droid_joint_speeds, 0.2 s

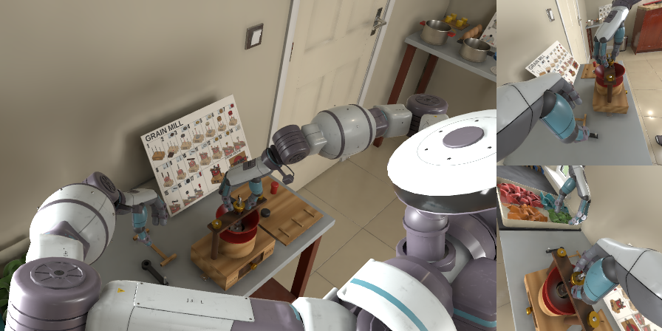R joints 97 55 -85 126 58 -58 38, 600 -89 1000, 0 0 -100, 77 64 0, 25, tips 21 35 152, 34 82 155, 9 78 154. L joints 129 49 -128 97 -39 40 140, 678 161 1004, -27 -14 -95, -47 89 0, 56, tips 21 -20 153, 30 -97 155, 5 -96 155. Torso joints 496. Base. Camera -22 675 1992, 47 -59 -65, -72 -69 11

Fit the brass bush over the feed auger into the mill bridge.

[-0.04, 0.00, -0.01, -0.01, -0.04, 0.02, 0.00, 0.92, 0.000, 0.025, -0.006, 0.000, -0.010, 0.000, 0.000, -0.009, -0.002, 0.00, 0.00, 0.00, 0.00, 0.00, 0.00, 0.00, 0.53, 0.000, 0.000, 0.000, 0.000, 0.000, 0.000, 0.000, 0.000, 0.000, 0.000, 0.000, 0.000, 0.00]
